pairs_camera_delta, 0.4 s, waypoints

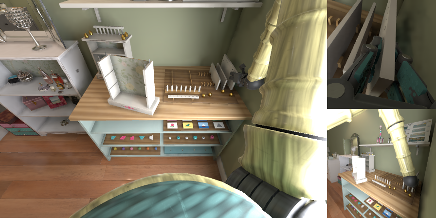R 478 -228 898, 4 -37 93, 100 3 -3, 12. Base. Camera 614, 0 -69 -73

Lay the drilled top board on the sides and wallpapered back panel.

position x=-1 y=-29 z=-27 rotation rx=+0.5 ry=+0.1 rz=+0.0 grip=-12 | base forward=+0 left=+0 turn_left=+0.0
